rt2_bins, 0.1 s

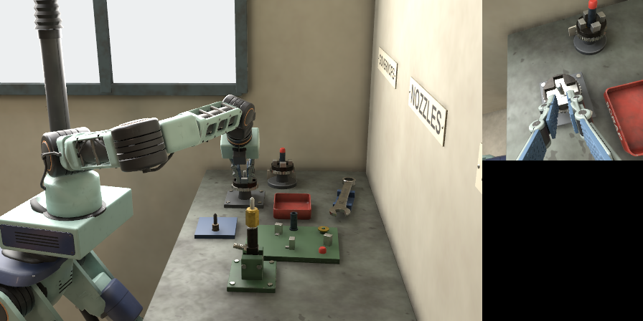R 367 314 90, -13 60 -79, 98 21 1, 17. Base. Camera 820 -1170 640, -28 91 -31, 96 29 -1

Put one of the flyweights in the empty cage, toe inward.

0 128 128 128 128 128 128 186 128 128 128
